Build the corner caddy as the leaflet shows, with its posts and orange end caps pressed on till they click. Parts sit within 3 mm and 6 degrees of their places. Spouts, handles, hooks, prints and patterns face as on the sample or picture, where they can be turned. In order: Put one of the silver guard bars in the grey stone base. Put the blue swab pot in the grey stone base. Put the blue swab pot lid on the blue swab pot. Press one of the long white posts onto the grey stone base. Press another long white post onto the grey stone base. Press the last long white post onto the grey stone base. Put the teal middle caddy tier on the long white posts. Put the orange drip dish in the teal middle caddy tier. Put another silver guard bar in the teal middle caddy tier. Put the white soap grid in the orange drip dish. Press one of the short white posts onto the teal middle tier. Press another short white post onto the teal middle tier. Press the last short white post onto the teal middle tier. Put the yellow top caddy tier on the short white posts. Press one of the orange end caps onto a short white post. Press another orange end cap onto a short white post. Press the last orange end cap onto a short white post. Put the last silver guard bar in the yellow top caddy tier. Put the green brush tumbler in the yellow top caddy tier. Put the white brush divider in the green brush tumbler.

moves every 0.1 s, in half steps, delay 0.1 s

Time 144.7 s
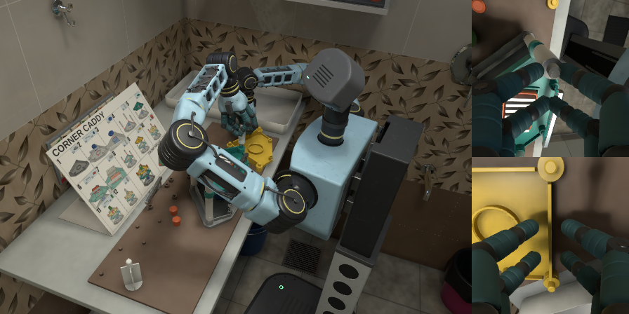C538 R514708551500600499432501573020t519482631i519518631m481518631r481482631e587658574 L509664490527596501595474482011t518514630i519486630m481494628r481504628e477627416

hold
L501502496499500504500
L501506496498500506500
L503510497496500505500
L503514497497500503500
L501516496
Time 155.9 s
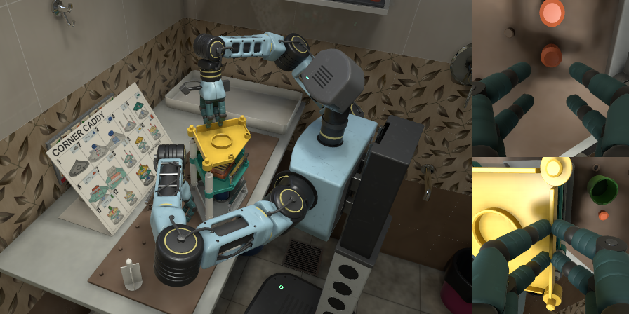C538 R489656486506599485463517592000t519494630i519508630m481507630r481494631e548620535 L466707438500600500594500534035t519525631i519474631m481475631r481525631e480652363

R506512500
R506516502495498503500
R506516502
R504516501497498501500
R504518501
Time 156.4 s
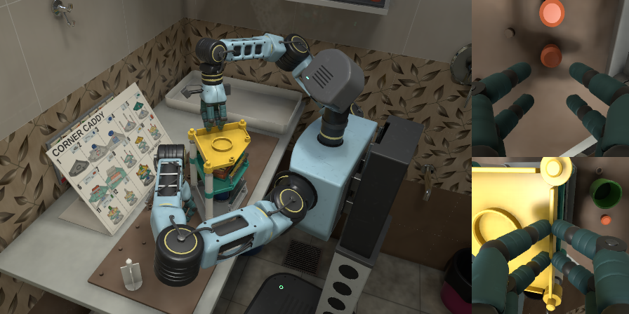C538 R490659486505598482462518591000t519494630i519508630m481507630r481494631e549622538 L466707438500600500594500534035t519525631i519474631m481475631r481525631e480652363

R504518501
R504518501
R504514501
hold
R502506501
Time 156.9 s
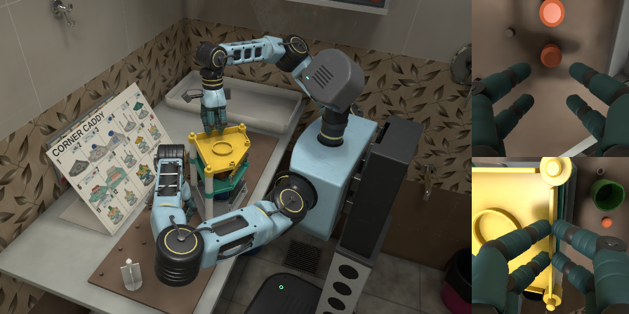C538 R490663486504598482461518590000t519494630i519508630m481507630r481494631e549623540 L466707438500600500594500534035t519525631i519474631m481475631r481525631e480652363

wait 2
R502502501500500500500t500511495i500482491m500483492r500519490
R502498501t500501500i500501500m500501500r500501500
R502496501t500498500i500502500m500502500r500498500
R504494499t500496500i500504500m500504500r500496500
R504490499t500490499i500509500m500509500r500489499
R504482501t500489500i500511500m500511500r500489499
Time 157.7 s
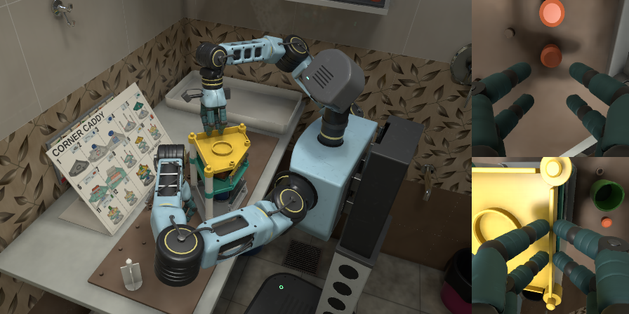C538 R490663486504598482461518590003t519491631i519511631m481510630r481491632e549623539 L466707438500600500594500534035t519525631i519474631m481475631r481525631e480652363

R505470512502506501500t500492500i500507500m500507500r500492499
R504464527504512499500t500495501i500505501m500505501r500495500e512482495
R504474547507522498500t500492500i500507500m500508500r500491500e517484505
R503498568509530497500r500492500e522492517
R503536583513536498500t500494500i500506500m500506500r500494500e524504535
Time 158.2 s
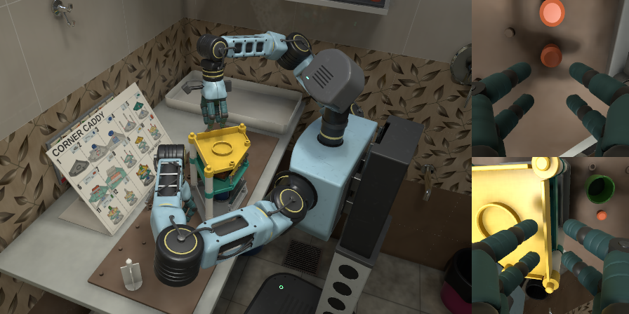C538 R490657489504599484468517593025t519480631i519521631m481520631r481480631e551620539 L466707438500600500594500534035t519525631i519474631m481475631r481525631e480652363

R503574589515538499500e525516546
R502602585513536500500e522524549
R502618578513534500500
R504626573511532499500
R505628571510532501500
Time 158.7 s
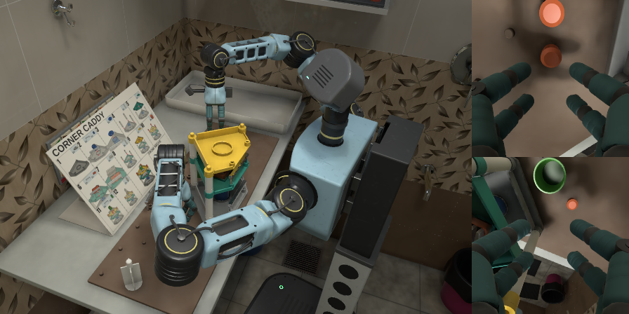C538 R489673508502600492494508600036t519474631i519526631m481526631r481474631e556624549 L466707438500600500594500534035t519525631i519474631m481475631r481525631e480652363

R505620564510528501500
R503606556510524503500e503528522
R504582539508518502500
R504558527504512501500
R504532514502506501500
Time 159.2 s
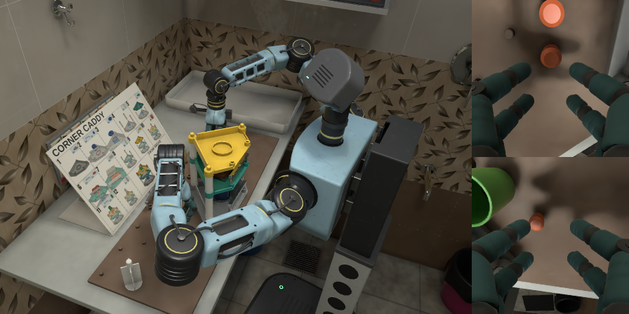C538 R490699521500600499515501599036t519474631i519526631m481526631r481474631e558631555 L466707438500600500594500534035t519525631i519474631m481475631r481525631e480652363

R502514507
hold
hold
R503498499
L502500501
L502512501
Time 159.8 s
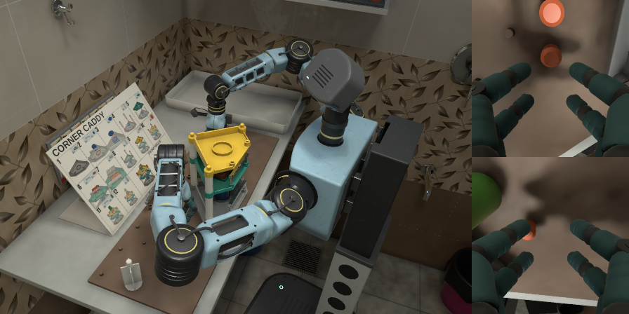C538 R490703523500600500518500598036t519474631i519526631m481526631r481474631e558633556 L466707438500600500594500534035t519525631i519474631m481475631r481525631e480652363

L502526501
L502536501
L504536501t500495500i500506500m500506500r500495500
L504526501i500510500
L504518501t500495500i500505500m500506500r500495500
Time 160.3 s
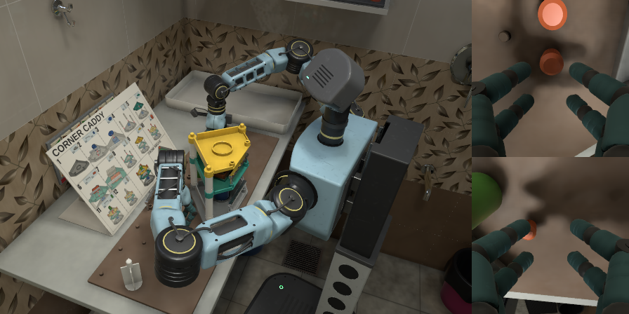C538 R490703523500600500518500598036t519474631i519526631m481526631r481474631e558632556 L465713438500600500594500534033t519524631i519475631m481476632r481525631e480653363

Lt500495500i500505500m500506500r500495500
Lt500495500i500504500r500495500
Lt500496499i500507498m500507498r500494499
Lt500489495i500520492m500518492r500483493
Lt500483492i500528486m500525487r500476488
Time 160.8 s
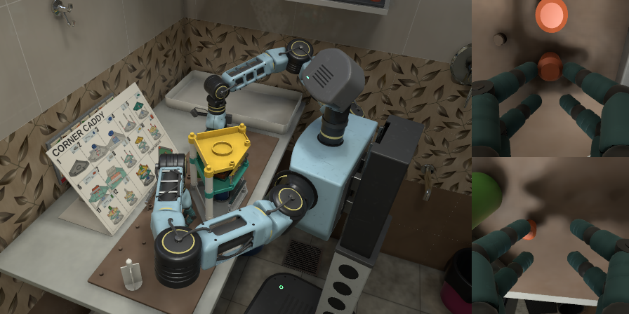C538 R490703523500600500518500598036t519474631i519526631m481526631r481474631e558632556 L466715438500600500594500534021t519518632i519481632m481484631r481517631e480654363

Lt500487494i500522490m500516492r500485492
L503490499t500487495i500521491m500508496r500492496
L503478499t500485495i500525489m500510495r500489495
L504454501t500478490i500535481m500520488r500479488
L503428503t500477490i500536480m500521487r500478487
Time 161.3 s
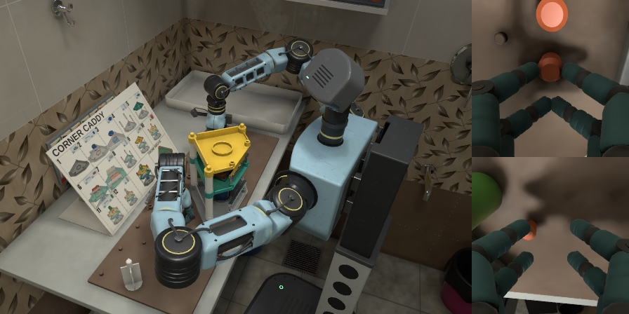C538 R490703523500600500518500598036t519474631i519526631m481526631r481474631e558632556 L466714438500600500594500534018t519517630i519483631m481495626r481507627e480654363

L504396506t500477489i500536479m500521486e501462509
L506370506500502500500e500454515
L512354510498504499500
L517346514498504499500
L524348524498508499500
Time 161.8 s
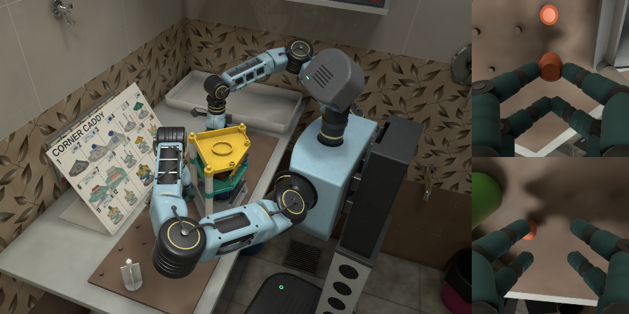C538 R490703523500600500518500598036t519474631i519526631m481526631r481474631e558632556 L466691439500600501594500533017t519517630i519483631m481496626r481506627e480647364

L534354538500510500500e493430554
L549366556500516500500e495424570
L563382571500520500500e497422581
L577406588500526500500e499426594
L586430599500528500500e503432602
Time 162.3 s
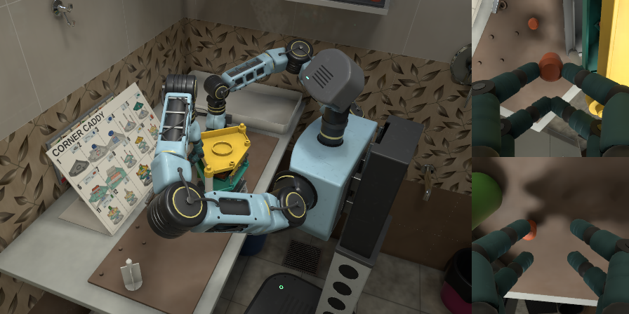C538 R490703523500600500518500598036t519474631i519526631m481526631r481474631e557633556 L474660448500600500597500524017t519517630i519483631m481496626r481506627e479632377

L595456610500532500500e505442609
L601476616501534498500e509452616
L605492620501534498500e516460621
L603500617503534499500e522468621
L592506605503530499500e526478609
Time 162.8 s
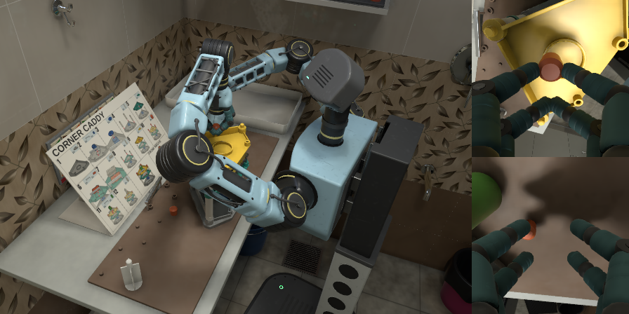C538 R490703523500600500518500598036t519474631i519526631m481526631r481474631e557633556 L494650472499600499600501500017t519517630i519483631m481496626r481506627e481618401

L578514586503524499500
L553518559503516499500
L533520536503510499500
L516514516503506499500
hold
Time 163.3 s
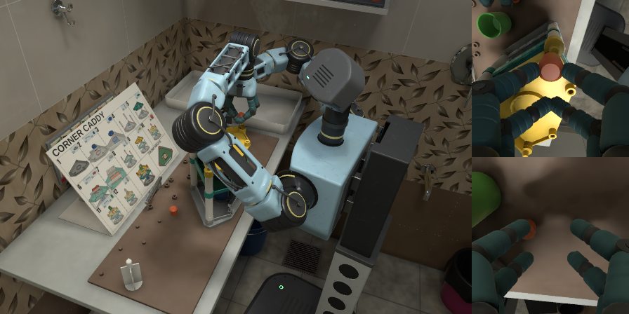C538 R490703523500600500518500598036t519474631i519526631m481526631r481474631e558633556 L509652489500600500599500483017t519517630i519483631m481496626r481506627e486615419

hold
hold
L503504499497500503500
L502508501496500505500
L502512501496500505500
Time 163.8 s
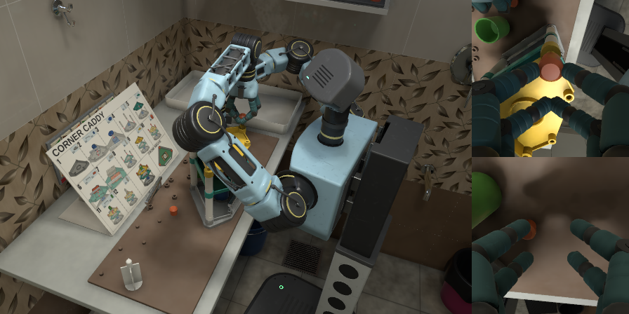C538 R490703523500600500518500598036t519474631i519526631m481526631r481474631e558633556 L510654490499600499598501482017t519517630i519483631m481496626r481506627e486616420

L503516499497500503500
L501518498
L501518498
hold
hold
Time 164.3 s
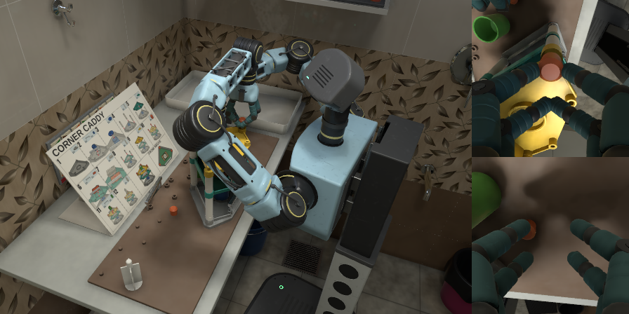C538 R490703523500600500518500598036t519474631i519526631m481526631r481474631e558633556 L510657490497600497598502482017t519517630i519483631m481496626r481506627e486616421

hold
hold
L501506498
L501514496
L503518497
L503520499
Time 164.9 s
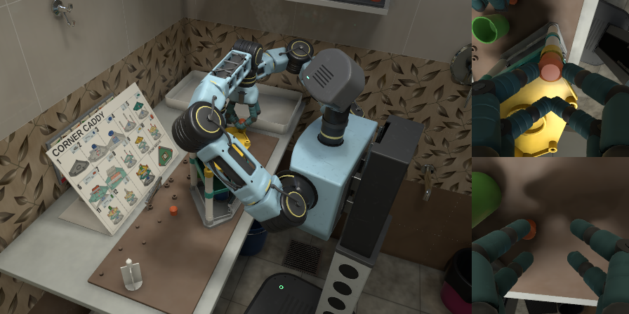C538 R490703523500600500518500598036t519474631i519526631m481526631r481474631e558633556 L510659490497600498598502482017t519517630i519483631m481496626r481506627e485617421

L501524498
L500526500
hold
L500524500496500501500
hold
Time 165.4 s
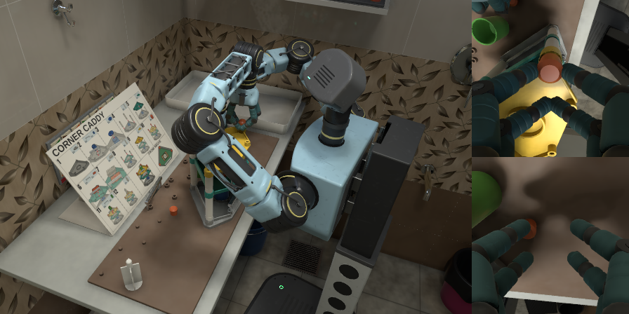C538 R490703523500600500518500598036t519474631i519526631m481526631r481474631e557633556 L510660490497600500598503482017t519516629i519483630m481496626r481506627e485617420

hold
L498510499
L498502499t500483493i500528486m500516490r500483490
L500500500t500494498i500510497m500506497r500494497
L501498498t500501500i500499500m500499500r500501500
L501498498t500503500i500496500m500497500r500503500
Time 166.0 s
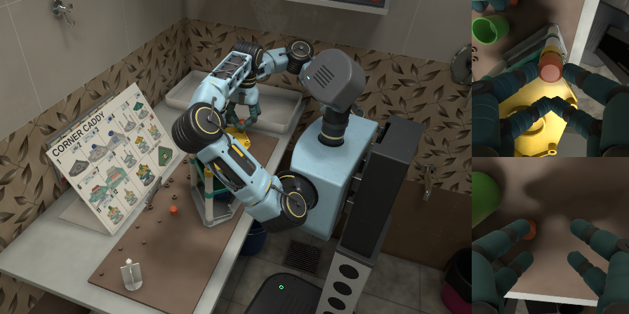C538 R490703523500600500518500598036t519474631i519526631m481526631r481474631e557633556 L510659490497600499598503482019t519517629i519483630m481495627r481507627e485617421

R503498497 L501496498t500504500i500495500m500495500r500505500
R509502490500496500500 L503490499t500508500i500491500m500485502r500513502
R515504480500488500500 L501482496t500510501i500494500m500484503r500515503
R526510466500482500500 L493470489t500505501m500485503r500513503e506490489
R530516459500478500500 L480462477t500501501m500491502r500509502
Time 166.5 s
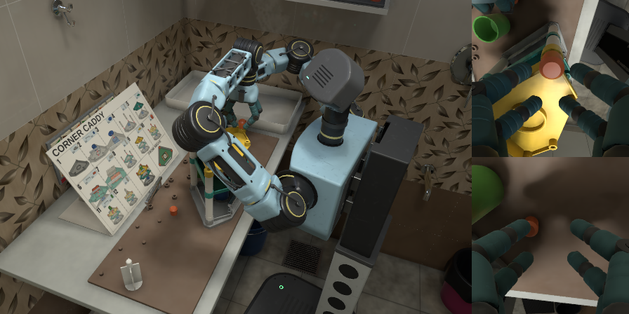C538 R491703521500600500514500599036t519474631i519526631m481526631r481474631e558633556 L510657490497600497598502482037t519527630i519474631m481482629r481519629e485617421

R529518461500480500500 L456464459m500495502
R522516469500482500500 L433472439501500498500m500497501r500503501
R512512481 L412486421i500500501
L397500408503500499500e465532405
L393510403e469540400
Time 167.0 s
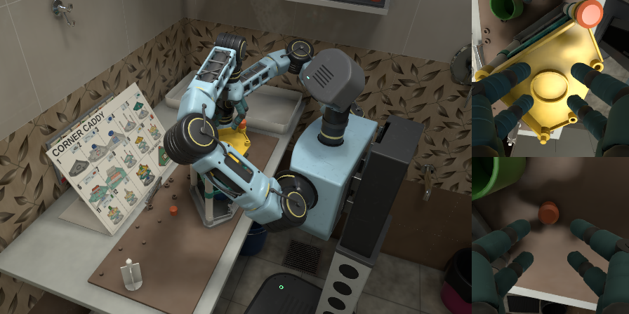C538 R496707515500600500501500600036t519474631i519526631m481526631r481474631e558633556 L497651479498600498598502482037t519527631i519474631m481475631r481526631e482618411

L391516400e477544402
L396528406500500500500e481550410
L404544413e484554417
L417570425e488558427
L432592438498500499500e492560434
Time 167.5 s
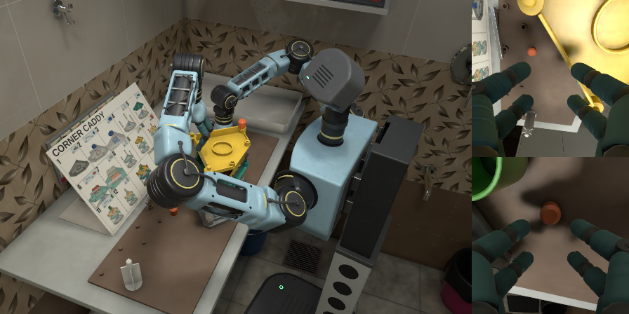C538 R496707515500600500501500600036t519474631i519526631m481526631r481474631e558633556 L473657458499600500598501482036t519527631i519474631m481474631r481526631e477628389

L446614451
L458630461500500500500
L465638466
L468638469
L473628472e504546468
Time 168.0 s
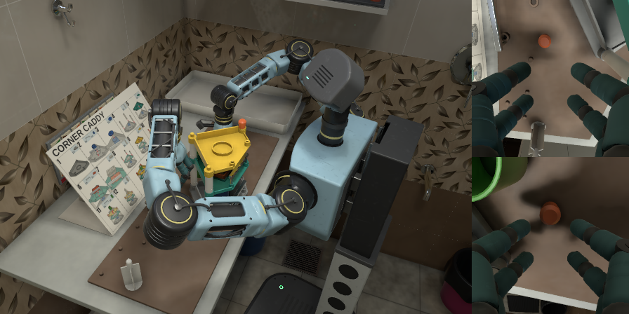C538 R496707515500600500501500600036t519474631i519526631m481526631r481474631e558633556 L462684449500600500598500482036t519527631i519474631m481474631r481526631e475642376

L478614476
L485588482
L491564489
L496534494
hold
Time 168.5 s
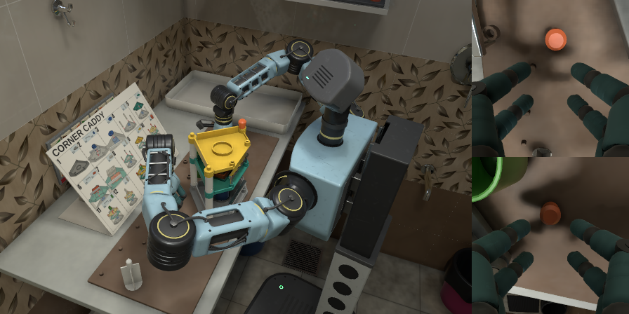C538 R496707515500600500501500600036t519474631i519526631m481526631r481474631e558633556 L457706444500600500598500482036t519527631i519474631m481474631r481526631e476651370

L502502501
L502500501500500500500
hold
R502502501
R502514501
R503526499
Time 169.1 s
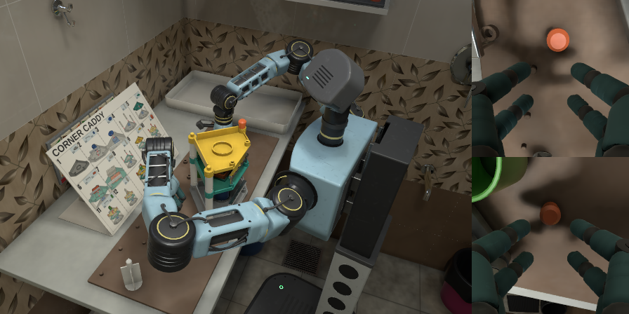C538 R496707515500600500501500600036t519474631i519526631m481526631r481474631e558633556 L457707444500600500598500482036t519527631i519474631m481474631r481526631e476651370

R503534499
R502534501t500506500i500494500m500494500r500506500e490508497
R504526501t500503499i500497499m500497499r500503499
R504518501t500510497i500485496m500485496r500515496
Rt500505500i500495500m500496500r500504500
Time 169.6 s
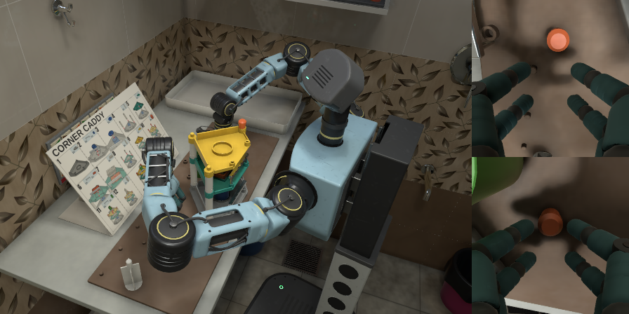C538 R496714515500600500501500600029t519478631i519523631m481522631r481477631e556635556 L457707444500600500598500482036t519527631i519474631m481474631r481526631e476651370

R502504501t500503501m500497501r500503501
Rt500496502i500504502m500499502r500501502
Rt500503499i500494499m500494499r500506499
Rt500513495i500480492m500481492r500519492
Rt500524489i500467483m500470483r500530483
Rt500521491i500470484m500475486r500525486
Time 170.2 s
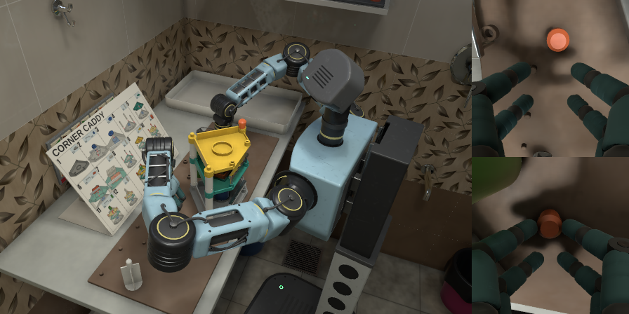C538 R496715515500600500501500600020t519481631i519517630m481512629r481488629e556635556 L457707444500600500598500482036t519527631i519474631m481474631r481526631e476651370

Rt500519492i500472486m500484491r500516491 L504498499
Rt500517494i500473487m500486493r500514493
Rt500516494i500475488m500488494r500512494
Rt500515494i500476489m500489494
Rt500514495i500477490m500490495r500510495
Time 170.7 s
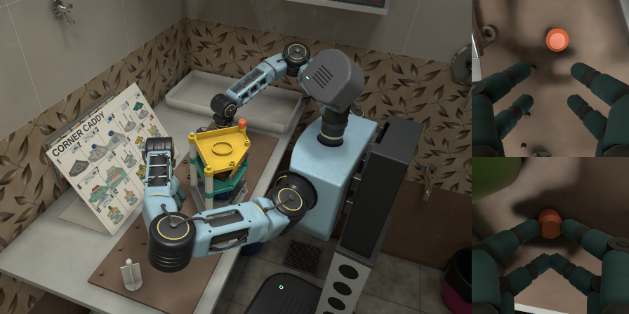C538 R496715515500600500501500600018t519483630i519517630m481505627r481494627e556635556 L457707444500600500598500482036t519527631i519474631m481474631r481526631e476651370

Rt500513496i500479491m500491496r500509496
Rt500512496i500480492m500492497r500508497
R503492499m500493497r500507497
R503480499500498500500t500514495i500477490m500490495r500510495
R499456496500494500500t500521490i500467481m500480487r500520487 L502498501
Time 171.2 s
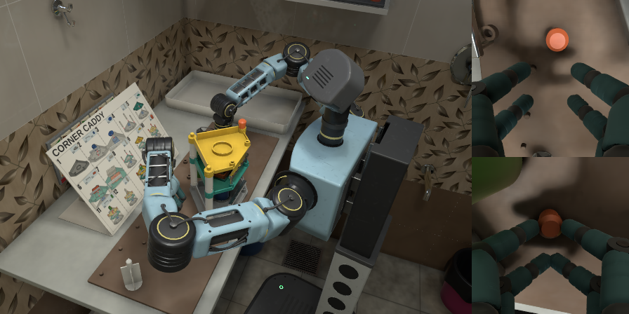C538 R496714514500600500501500600018t519483630i519517631m481506627r481494627e556635556 L457707444500600500598500482036t519527631i519474631m481474631r481526631e476651370

R497430491500488500500t500522490i500465480m500478486r500522486
R491398482500480500500t500523489i500464479m500478485r500522485
R485376474500472500500i500469482m500478486r500522486
R481360469500464500500t500514493i500480487m500476485r500524485e494458467
R480358464500460500500t500496505i500506506m500504505r500496505e488458458
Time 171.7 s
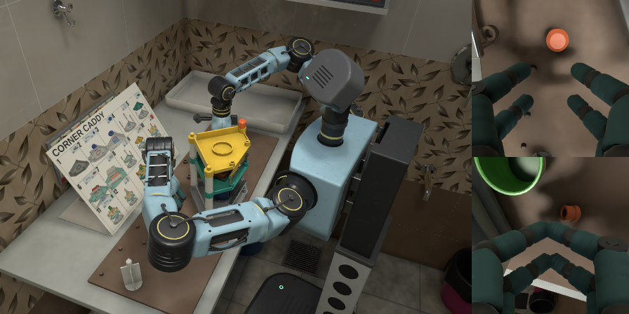C538 R494695511500600500487500599000t519493626i519503625m481505627r481495627e557630554 L457707444500600500598500482036t519527631i519474631m481474631r481526631e476651370

R486398472500470500500m500504504r500496504
Rt500497504i500504505m500502504r500498504
R499486496500494500500t500503501i500499502m500498501r500502501
Rt500505500i500496500m500496500r500504500
Rt500505500i500496500r500504500
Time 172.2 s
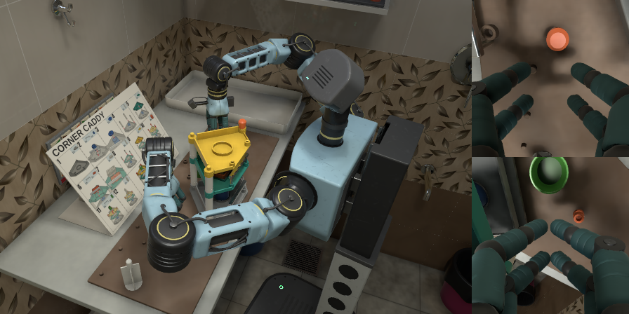C538 R491679507500600500471500596000t519491631i519507631m481507631r481493631e555625549 L457707444500600500598500482036t519527631i519474631m481474631r481526631e476651370

Rt500506497i500490495m500489495r500511495
Rt500514493i500479488m500478488r500522488
Rt500508496i500488494m500487494r500513494
R503502503500502500500t500504498i500493497m500492497r500507497
R506510508500506500500t500496500i500502499m500501499r500499499
R510522516500514500500t500485501i500514501m500514500r500486500
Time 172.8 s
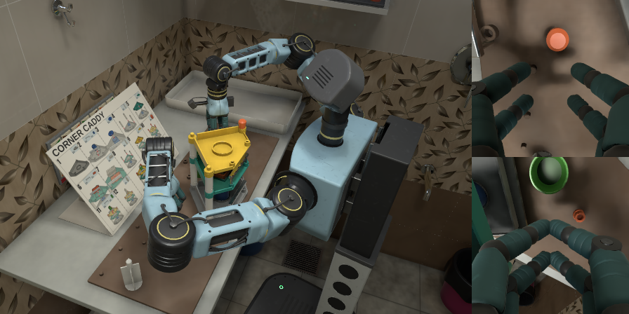C538 R491679507500600500471500596000t519494631i519505631m481506631r481494631e555625549 L457707444500600500598500482036t519527631i519474631m481474631r481526631e476651370

R514540528500524500500t500482500i500521500m500521500r500479500
R519556538500532500500t500483500i500520501
R523570547500540500500
R524576550500542500500i500506500
R522578549500542500500
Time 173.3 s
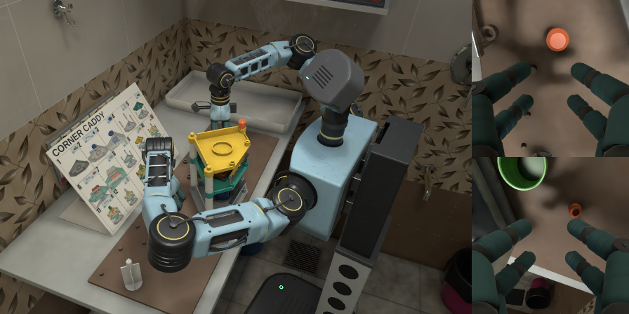C538 R493688513500600500490500599035t519474631i519525631m481525631r481475632e559627553 L457707444500600500598500482036t519527631i519474631m481474631r481526631e476651370

R521572545500538500500t500501500i500500499r500500499e517520524
R516560535500532500500t500501500i500499500r500501500e513514517
R513544525502522501500
R508526513
R504510506500504500500m500499500
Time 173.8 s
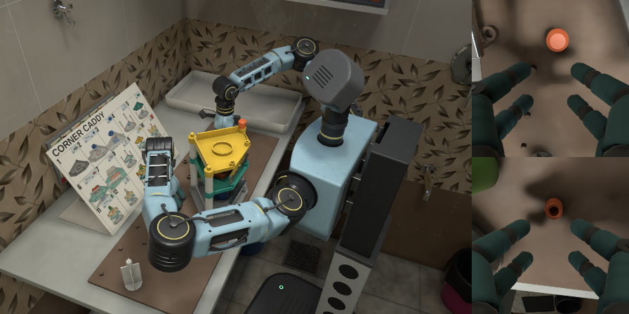C538 R497703522500600500517500599037t519474631i519526631m481527631r481474631e562632559 L457707444500600500598500482036t519527631i519474631m481474631r481526631e476651370

hold
hold
R501520498499506502500
R501542498499512502500
R501550498500512500500
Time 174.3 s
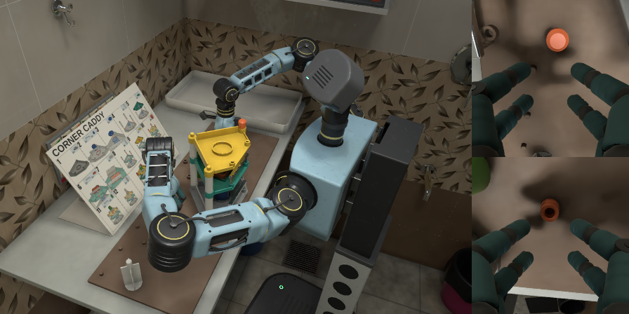C538 R497706523500600500519500598036t519474631i519526631m481526631r481474631e563632559 L457707444500600500598500482036t519527631i519474631m481474631r481526631e476651370

R503542499t500506500i500493500m500493500r500507500
R503528499t500504500i500496499m500496499r500504499
R504518499t500510497i500484495m500484495r500516495
R502510501t500505500i500494500m500494500r500506500
R502504501
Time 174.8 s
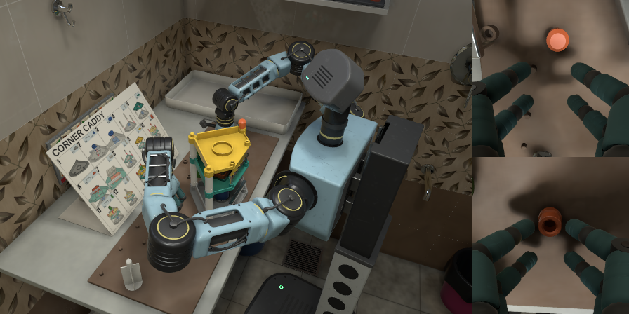C538 R497714522501600500525500597026t519479631i519520630m481520630r481480630e560635559 L457707444500600500598500482036t519527631i519474631m481474631r481526631e476651370

Rt500496502i500504502m500500502r500501502
Rt500504499i500493498m500494498r500507498
Rt500515494i500477490m500478490r500522490
Rt500523489i500467482m500469482r500531482
Rt500519492i500472485m500477487r500523487
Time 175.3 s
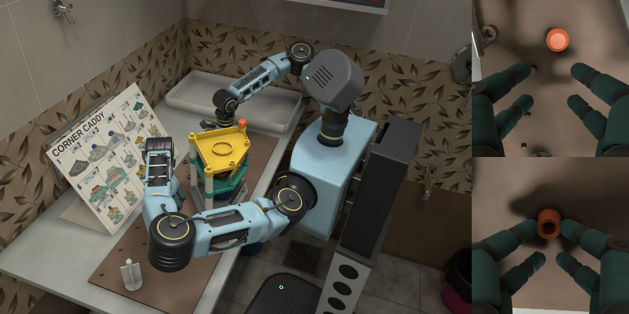C538 R497715523500600500525500597016t519483630i519515630m481510629r481490629e560636559 L457707444500600500598500482036t519527631i519474631m481474631r481526631e476651370

Rt500517493i500474487m500484491r500516491
Rt500515494i500476488m500485492r500514492
Rt500514495i500477489m500487493r500513493
Ri500478490m500487494r500512494
Rt500513495i500479490m500488494
Rm500489495r500511495
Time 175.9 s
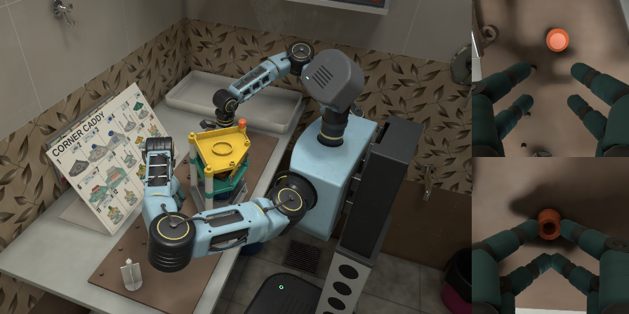C538 R497715522500600500525500597014t519484630i519514630m481506627r481495627e560636559 L457707444500600500598500482036t519527631i519474631m481474631r481526631e476651370

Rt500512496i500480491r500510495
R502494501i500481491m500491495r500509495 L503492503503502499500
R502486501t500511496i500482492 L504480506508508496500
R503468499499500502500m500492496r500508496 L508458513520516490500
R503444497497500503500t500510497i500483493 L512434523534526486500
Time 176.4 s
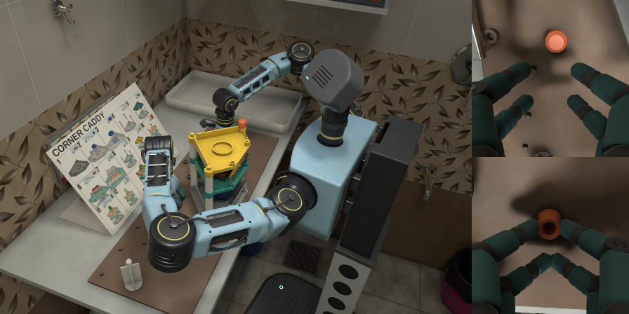C538 R497714523500600500525500597015t519484630i519514630m481506627r481494627e560635559 L457705445501600503598499479036t519527631i519474631m481474631r481526631e476651370

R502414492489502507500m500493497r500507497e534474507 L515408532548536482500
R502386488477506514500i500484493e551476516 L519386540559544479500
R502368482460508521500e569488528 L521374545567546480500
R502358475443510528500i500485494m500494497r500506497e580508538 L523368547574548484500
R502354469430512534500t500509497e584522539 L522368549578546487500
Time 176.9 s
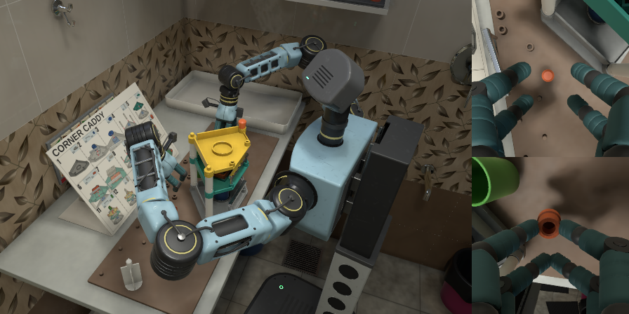C538 R497691519490598483527519594015t519483630i519514630m481506628r481494628e569631562 L461682453522590538587500451036t519527631i519474631m481474631r481526631e479651365

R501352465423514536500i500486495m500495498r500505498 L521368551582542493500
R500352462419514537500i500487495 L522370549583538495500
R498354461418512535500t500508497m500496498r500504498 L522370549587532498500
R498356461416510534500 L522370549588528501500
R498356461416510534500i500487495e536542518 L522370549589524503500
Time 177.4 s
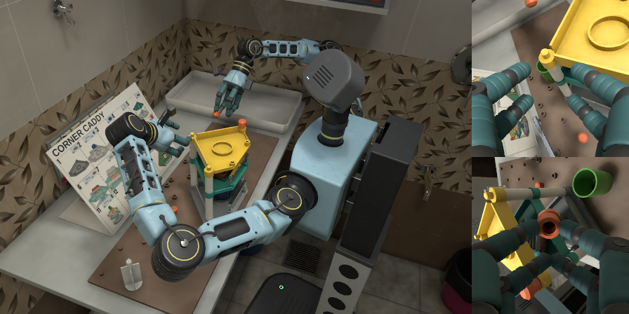C538 R496658510463567436522573564015t519483630i519515630m481506628r481494628e586638570 L466653465542553574570533436036t519527631i519474631m481474631r481526631e480652364

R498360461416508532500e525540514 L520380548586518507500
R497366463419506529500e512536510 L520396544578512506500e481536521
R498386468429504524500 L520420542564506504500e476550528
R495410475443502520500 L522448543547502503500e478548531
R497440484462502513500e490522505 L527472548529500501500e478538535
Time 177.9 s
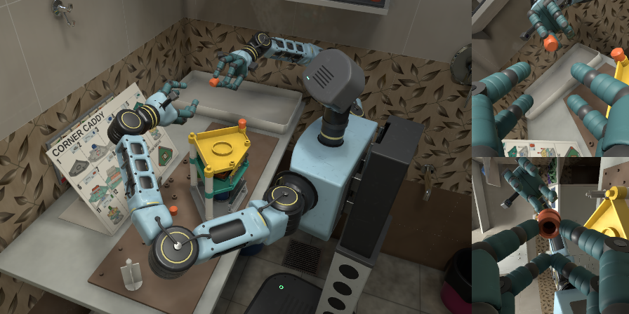C538 R495628501450513414505599513015t519483630i519515630m481506628r481494628e591645572 L471629476550508586561567458036t519527631i519474631m481474631r481526631e476658368

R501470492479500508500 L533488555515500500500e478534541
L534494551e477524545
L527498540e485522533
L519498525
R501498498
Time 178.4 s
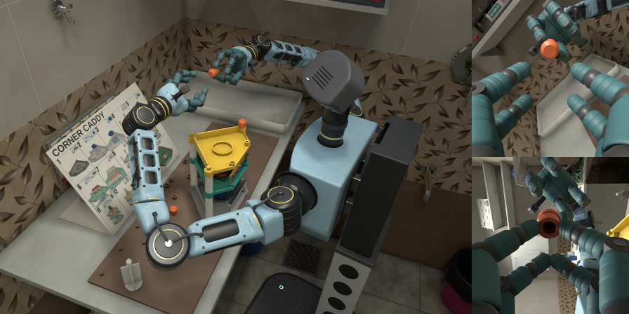C538 R494623500450500414500600500015t519484630i519515630m481506628r481494628e589649573 L476626486551500586561571464036t519527631i519474631m481474631r481526631e472664376

L506500502
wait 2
L502500501
hold
L504500501
L507498511503502499500e495514517
L514498523505504497500e489524534
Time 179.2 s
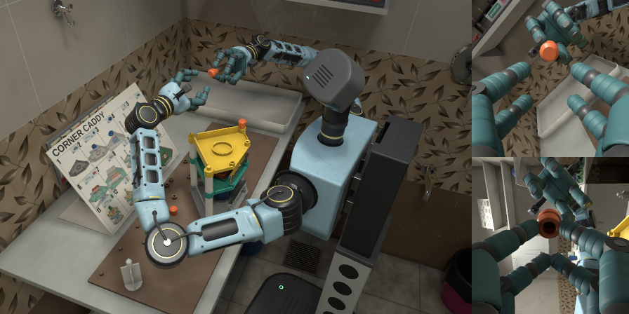C538 R494623500450500414500600500015t519484630i519515630m481506628r481494628e589648573 L477626487550500586561571464036t519527631i519474631m481474631r481526631e471665377

L521496534e486526544
L525498540e487518542
L526496538e489514541
L523496533t500495500i500506499m500505500r500494500
L518498523t500489500m500510500r500490500
